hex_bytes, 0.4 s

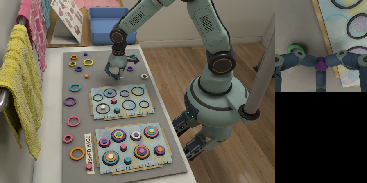R -36 778 930, -1 100 1, -57 0 -82, 17, tips 0 -17 132, 15 7 132, -14 8 132. Base. Camera 839, 6 68 73, 100 -9 0

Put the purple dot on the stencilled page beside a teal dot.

B549918667EC7FD7D7FC1800800800800800800800800800800800800
